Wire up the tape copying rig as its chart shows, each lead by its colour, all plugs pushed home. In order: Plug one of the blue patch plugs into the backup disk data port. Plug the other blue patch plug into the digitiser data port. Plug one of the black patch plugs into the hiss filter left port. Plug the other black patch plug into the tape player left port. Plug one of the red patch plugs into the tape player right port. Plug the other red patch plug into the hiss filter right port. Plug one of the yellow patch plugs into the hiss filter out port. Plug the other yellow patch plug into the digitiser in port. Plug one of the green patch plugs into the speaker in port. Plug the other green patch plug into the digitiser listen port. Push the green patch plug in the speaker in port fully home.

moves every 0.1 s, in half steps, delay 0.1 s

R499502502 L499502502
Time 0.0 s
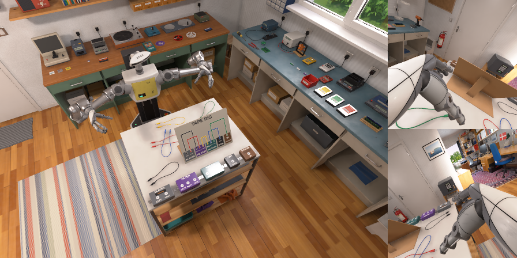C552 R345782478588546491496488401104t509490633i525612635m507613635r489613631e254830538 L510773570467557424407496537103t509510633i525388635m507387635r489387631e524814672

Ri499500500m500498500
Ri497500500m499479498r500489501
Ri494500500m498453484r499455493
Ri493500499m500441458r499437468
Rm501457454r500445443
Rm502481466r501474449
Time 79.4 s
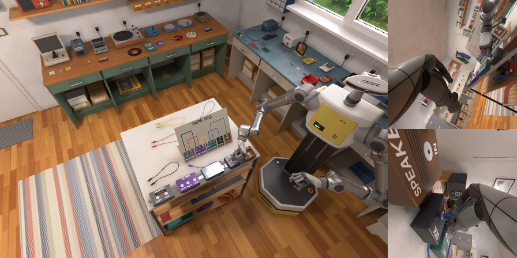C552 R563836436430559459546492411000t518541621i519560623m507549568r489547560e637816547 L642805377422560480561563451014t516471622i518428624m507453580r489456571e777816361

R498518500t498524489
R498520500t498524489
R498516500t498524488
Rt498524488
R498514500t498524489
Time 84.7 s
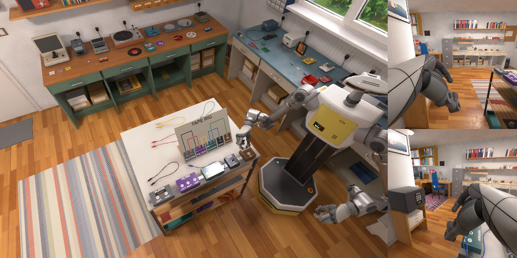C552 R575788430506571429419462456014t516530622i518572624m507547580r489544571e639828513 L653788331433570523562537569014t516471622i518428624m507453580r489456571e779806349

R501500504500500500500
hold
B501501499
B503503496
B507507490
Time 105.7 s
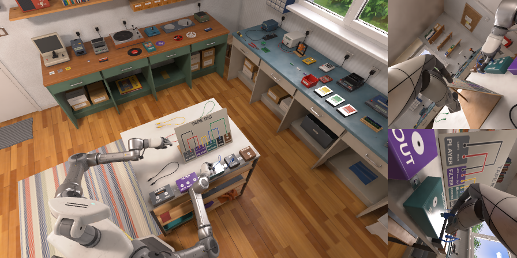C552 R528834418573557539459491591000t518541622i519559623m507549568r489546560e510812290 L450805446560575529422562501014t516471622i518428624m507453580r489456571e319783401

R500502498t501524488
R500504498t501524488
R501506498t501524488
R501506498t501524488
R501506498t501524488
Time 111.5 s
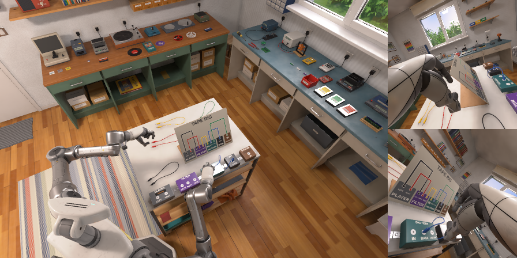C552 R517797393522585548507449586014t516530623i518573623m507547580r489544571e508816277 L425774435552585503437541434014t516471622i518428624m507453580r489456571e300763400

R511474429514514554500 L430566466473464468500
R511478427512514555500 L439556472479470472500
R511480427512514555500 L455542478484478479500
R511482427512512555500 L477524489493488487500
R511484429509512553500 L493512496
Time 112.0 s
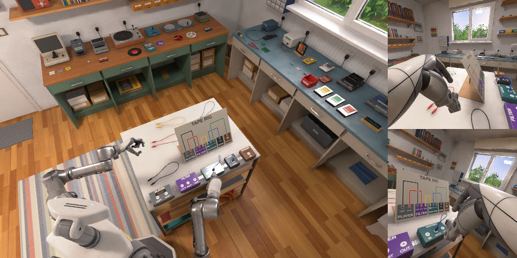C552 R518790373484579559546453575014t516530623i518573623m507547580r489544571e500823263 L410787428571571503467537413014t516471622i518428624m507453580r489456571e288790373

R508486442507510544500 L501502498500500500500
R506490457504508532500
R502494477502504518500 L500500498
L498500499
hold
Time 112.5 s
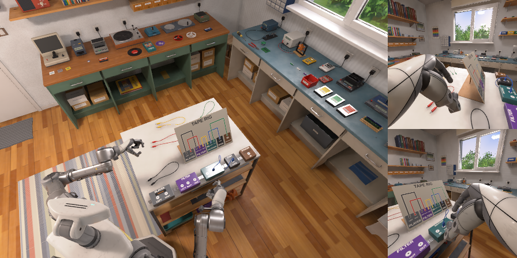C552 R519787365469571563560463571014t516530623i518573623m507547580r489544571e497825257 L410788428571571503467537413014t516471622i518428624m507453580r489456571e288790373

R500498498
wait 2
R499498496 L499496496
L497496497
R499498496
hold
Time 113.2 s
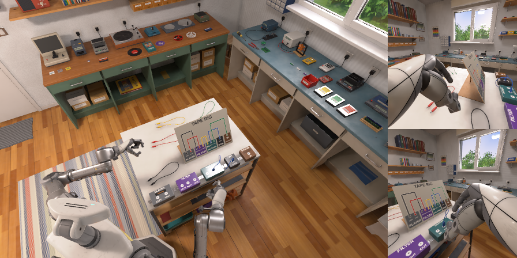C552 R519787364469571563560463571014t516530623i518573623m507547580r489544571e497825257 L410787428571571503467537413014t516471622i518428624m507453580r489456571e288790373

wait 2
B497498504
B489491517
B478481535
B468471551
B461465561
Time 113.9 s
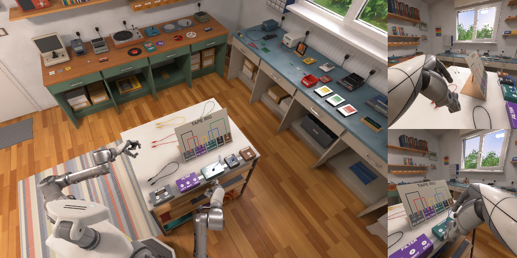C552 R515788366466571561557464574014t516530623i518573623m507547580r489544571e498825256 L403788425571571506471537412014t516471622i518428624m507453580r489456571e284790362

B458462566
B460463565
B466468557
B474476543
B485487524
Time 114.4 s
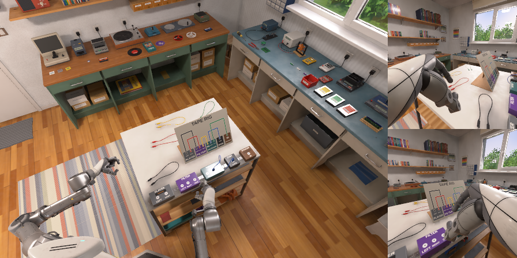C552 R499787363452571552538463585014t516530623i518573623m507547580r489544571e508825254 L376787393567571523493538408014t516471622i518428624m507453580r489456571e275790304

hold
hold
hold
hold
hold
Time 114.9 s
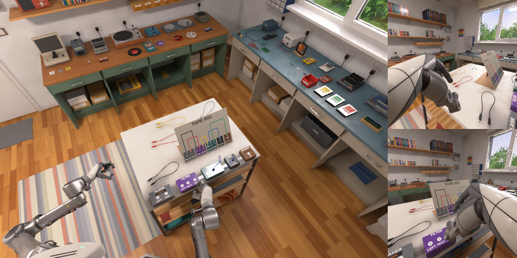C552 R496788364451571550535464586014t516530623i518573623m507547580r489544571e509825254 L373788391566571525495537407014t516471622i518428624m507453580r489456571e274790300

hold
hold
hold
hold
hold
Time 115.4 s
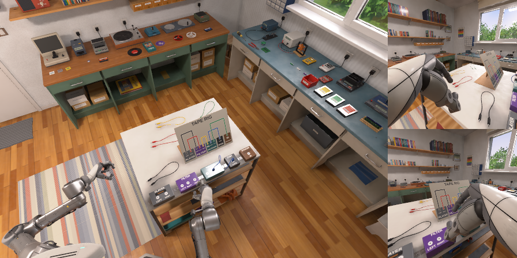C552 R496787363451571551536463586014t516530623i518573623m507547580r489544571e509825254 L373787390566571525495537407014t516471622i518428624m507453580r489456571e274790300

R482512511498492500500
R460528529494482500500
R433542552489470499500
R416550566485462498500
R403548574484456494500
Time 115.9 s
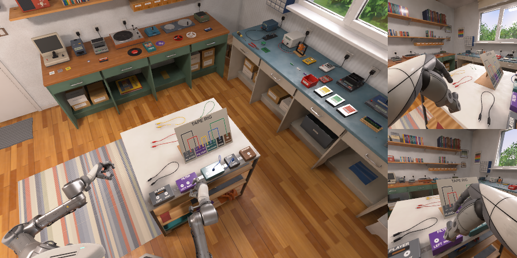C552 R486794370444574538521468592014t516530623i518573623m507547580r489544571e510822263 L373787390566571525495537407014t516471622i518428624m507453580r489456571e274790300

R397542575484454494500e504466606
R393534576484454492500e492460617
R390530579485454491500e484452626
R392528579487454489500e474444628
R392532579487454489500
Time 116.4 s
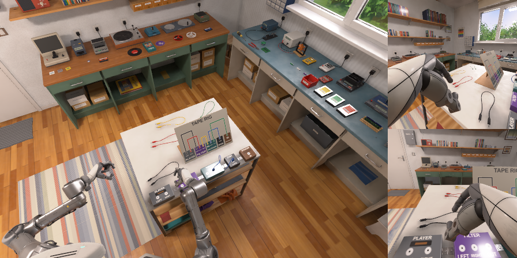C552 R461804388441580506484481597014t516530623i518573623m507547580r489544571e510814286 L373787390566571525495537407014t516471622i518428624m507453580r489456571e274790300

R393542576489456488500
R396554571491458488500
R408572562495464487500
R422586552497468488500
R442596539498476490500
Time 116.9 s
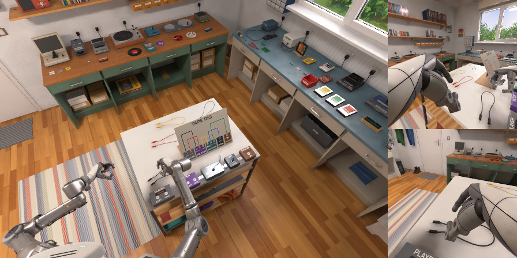C552 R433821407455585473444496583014t516530623i518573623m507547580r489544571e492796319 L373788390566571525495537407014t516471622i518428624m507453580r489456571e274790300

R459592527498484492500
R475570517501492496500
R487542507503496497500
R496518501
R500504498
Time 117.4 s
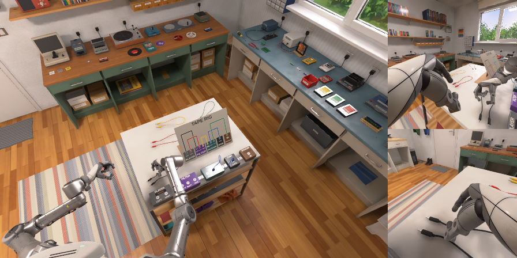C552 R425839413462586467435500576014t516530623i518573623m507547580r489544571e481790326 L373787390566571525495537407014t516471622i518428624m507453580r489456571e274790300

hold
hold
R486504485505500495500
R472512470508500490500
R463520460511502487500
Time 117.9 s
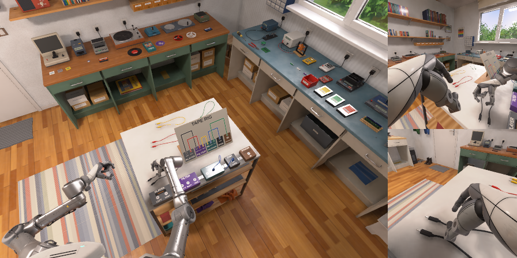C552 R423840411464588469435500576014t516530623i518573623m507547580r489544571e481794323 L373788390566571525495537407014t516471622i518428624m507453580r489456571e274790300

R461524460512502489500
R469528468508500492500
R483528480505500495500
R493524489
R499520494
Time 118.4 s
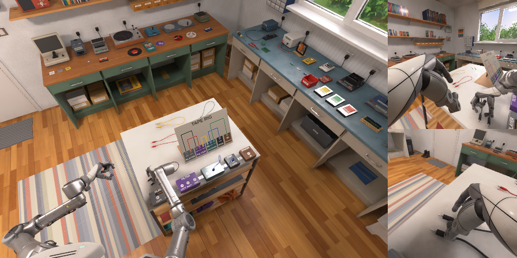C552 R416847405471593476436500577014t516530623i518573623m507547580r489544571e480802317 L373787390566571525495537407014t516471622i518428624m507453580r489456571e274790300

R501514498500500500500
R503514497
Rt500499500
hold
hold
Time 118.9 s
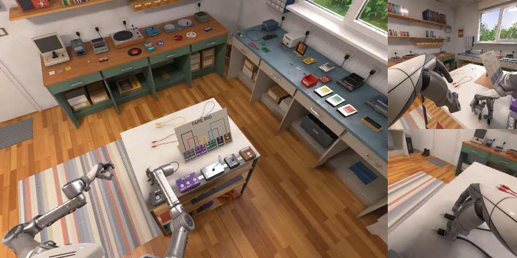C552 R416848405472593476436501576014t516530622i518573623m507547580r489544571e479801317 L373787390566571525495537407014t516471622i518428624m507453580r489456571e274790300

hold
Rt500501500i500499500
Rt501504500i501496500
Rt501504501
Ri500495500
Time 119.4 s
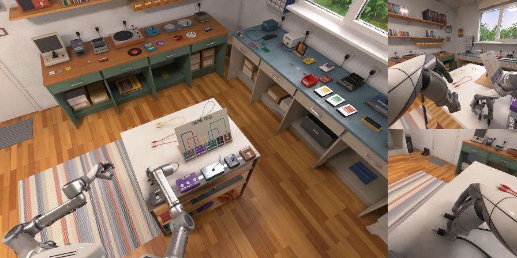C552 R416849405473593475436501576010t517533621i518570623m507547580r489544571e479801318 L373787390566571525495537407014t516471622i518428624m507453580r489456571e274790300

Rt500503501i500496500
Rt500504500i500496500
Rt501504500i501495500
Rt501503501
Rt500503501i500495500
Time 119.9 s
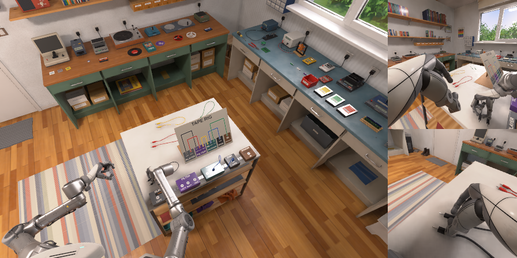C552 R416849405472593475435501576001t518538622i519564624m507547580r489544571e479801318 L373787390566571525495537407014t516471622i518428624m507453580r489456571e274790300

Rt500504500i500495500
Rt501505500i500495500
Rt500503499i500498499
Rt501506498i501496497m500500498r500500498
R503508495t501508497i501493497m500500496r500500497
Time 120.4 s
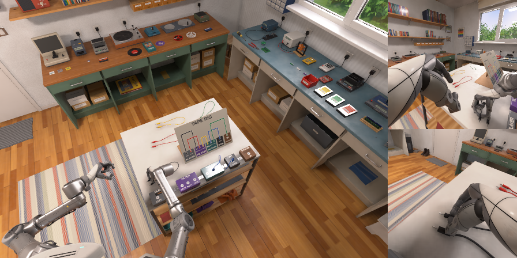C552 R416849405472593476436501576000t518540623i519561624m507547580r489544571e479802317 L373787390566571525495537407014t516471622i518428624m507453580r489456571e274790300

R503504495t501508497r500500497
R503494495t501509497i501492497m500500497r500500497
R503484495t501510496i502491496m500500497r500501497
R501472496t501511496i502491495m500500497e514492505
R501466496t501511496i502490495m500500497r500501497e524482513
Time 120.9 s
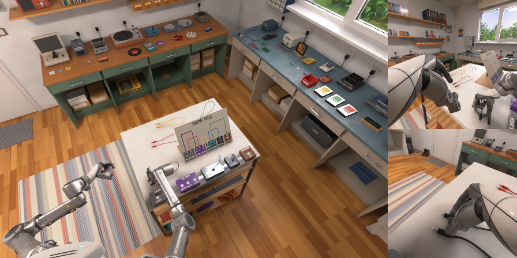C552 R416846405472593476436500577000t518540623i519561624m507547574r489544566e481802317 L373787390566571525495537407014t516471622i518428624m507453580r489456571e274790300

R501462498t501508497i501493497m500500497r500501497e520480514
R504464499t501509496i501492496m500500497
R501476498t501508497m500500497r500501497
Rt501508497m500500497
Ri501493497m500501498r500501498
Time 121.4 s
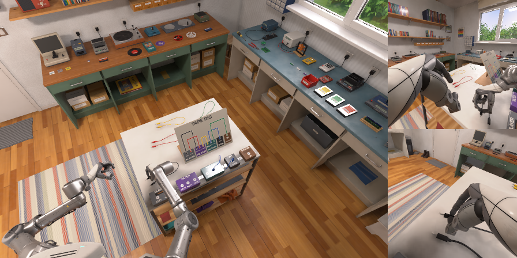C552 R416840405472593476436500577000t518540623i519561624m507548570r489546562e484799318 L373787390566571525495537407014t516471622i518428624m507453580r489456571e274790300

Rm500501498
hold
hold
R501508498
R501518498
R501524498
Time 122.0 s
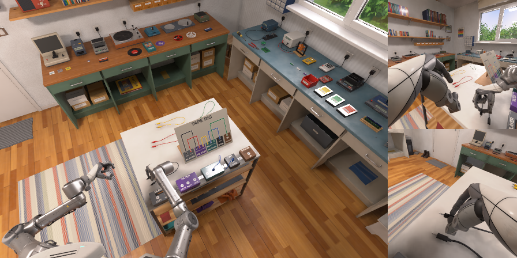C552 R416841405471593476436500577000t518540623i519561624m507549568r489546560e484800318 L373787390566571525495537407014t516471622i518428624m507453580r489456571e274790300

R501524498
R501524496
R499520496
R500512498
hold
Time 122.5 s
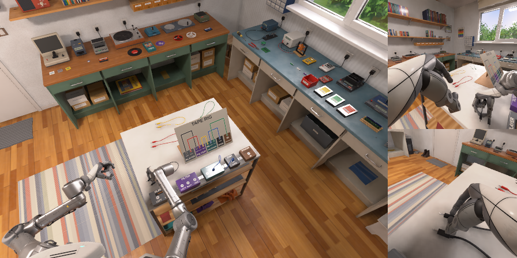C552 R416847404471593476436500576000t518540623i519561624m507549568r489546560e482801318 L373787390566571525495537407014t516471622i518428624m507453580r489456571e274790300

hold
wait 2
Rt501506497i501495497
Rt500502499i500498499
Rt500499500i500501500
hold
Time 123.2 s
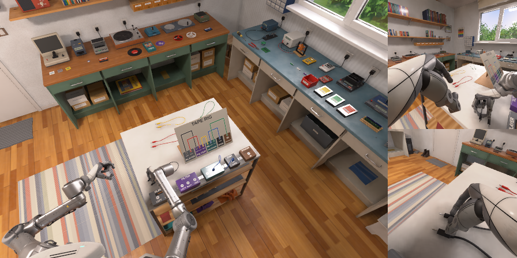C552 R416848405471593476436500576000t518540623i519561624m507549568r489546560e482801318 L373787390566571525495537407014t516471622i518428624m507453580r489456571e274790300

Rt500499500i500501500
Rt500497500i500503500m500499503r500499503
Rt499495500i499506500m500499507r500499506
Rt499492499i499508499m500498508r500499506
Rt499492499i499508499m499499508r500499506
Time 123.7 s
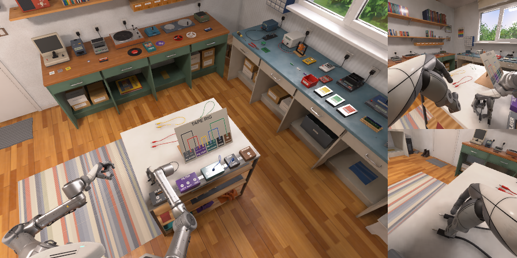C552 R416848405471593476436500576004t517536623i518566624m507547572r489545565e482801318 L373787390566571525495537407014t516471622i518428624m507453580r489456571e274790300

Rm499500506r500498505
hold
Rr500499502
Rr500500501
hold
R504494499
R514474507
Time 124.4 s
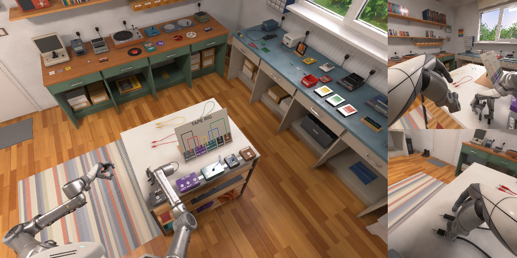C552 R416848405471593476436500576015t516529622i518573623m506547580r489543571e482801318 L373787390566571525495537407014t516471622i518428624m507453580r489456571e274790300

R527452518
R543450531
R550464535500498500500
R537480524
R515490509
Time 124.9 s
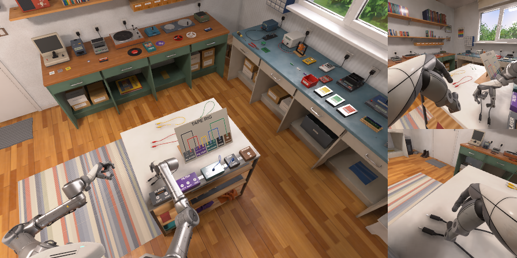C552 R425839412472593476435500576015t516529622i518573623m506547580r489544571e485793323 L373787390566571525495537407014t516471622i518428624m507453580r489456571e274790300

hold
hold
R486506485493498498500
R471516474486496493500
R461522468483496490500
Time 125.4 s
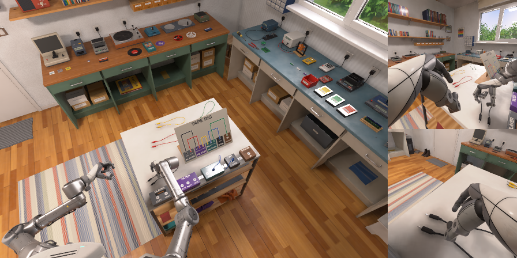C552 R422840409474592471434505575015t516529622i518573623m506547580r489544571e483793324 L373787390566571525495537407014t516471622i518428624m507453580r489456571e274790300

R461526468483496488500
R468528473485498491500
R481526482
R493522489498500499500
R501518496
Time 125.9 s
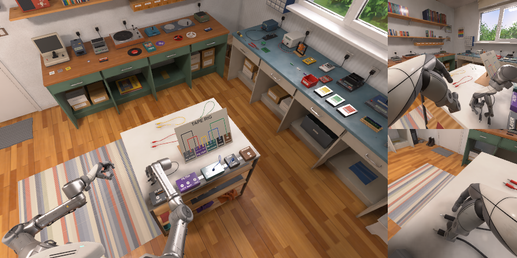C552 R416847404480590461433517573015t516529622i518573623m506547580r489544571e477793325 L373787390566571525495537407014t516471622i518428624m507453580r489456571e274790300

R501514498
R500508498
hold
R501500496i500500501
hold
hold
